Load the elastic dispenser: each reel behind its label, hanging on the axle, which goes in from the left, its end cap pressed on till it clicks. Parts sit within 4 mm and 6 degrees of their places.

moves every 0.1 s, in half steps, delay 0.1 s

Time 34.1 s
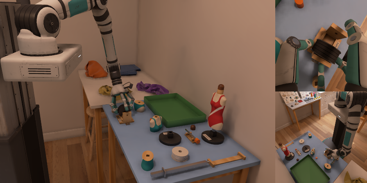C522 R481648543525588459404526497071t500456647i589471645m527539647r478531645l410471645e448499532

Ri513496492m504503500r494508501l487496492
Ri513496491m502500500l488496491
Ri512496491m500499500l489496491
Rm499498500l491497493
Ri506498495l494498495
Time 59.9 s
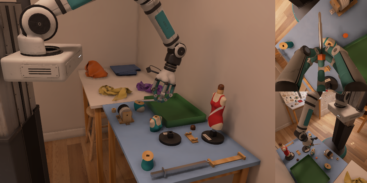C522 R527613505470595486591532528017t500485647i515495646m510514647r490514647l485495647e482479486

R439482550488450499500
R442486551490450498500
R442490551491450500500
R443496553491450500500
R445498554490450498500
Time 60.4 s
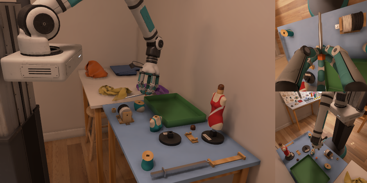C522 R511610519484593466569535563017t500485647i515495646m510514647r490514647l485495647e470473500

R447500553490450498500
R447504553492450497500
R448508555492450497500
R448512555492450497500
R450514558492450497500
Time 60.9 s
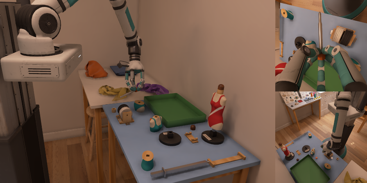C522 R497611535507589455531541586017t500485647i515495646m510514647r490514647l485495647e457473513

R450518558492450497500
R450522560491450495500
R449526563491450495500m490489493r508488492l513506492
R450528564494450496500
R451530566494450496500
